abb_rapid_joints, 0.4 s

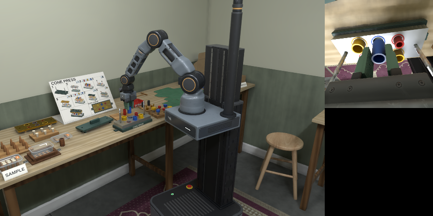R joints 61 38 107 0 34 14, 276 -385 113, 0 0 -100, -96 -26 0, 26. Torso joints 547. Base. Camera 973 1133 733, -50 -79 -35, -85 53 -1
MoveAbsJ [60.7,38.2,107.5,-0.4,34.3,14.3], vmax, fine, tool0;
g_MoveTo 25.7;
Set_torso [547.4];
Set_base [0.0,0.0,0.0];

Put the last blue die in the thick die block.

MoveAbsJ [59.7,40.0,109.6,-0.4,30.3,15.9], vmax, fine, tool0;
g_MoveTo 0.0;
